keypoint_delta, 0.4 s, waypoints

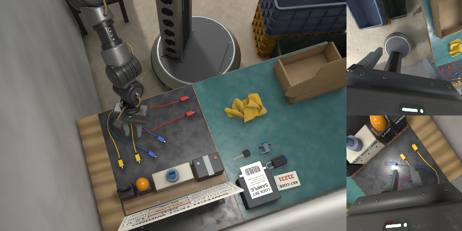R -190 1154 345, -5 92 -40, -99 0 13, 32. L 404 929 906, 0 100 0, -34 0 -94, 110. Base. Camera 1301, -4 94 33, 100 4 0

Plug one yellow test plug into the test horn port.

R397587480547488504551489459 L500500500 B500500500
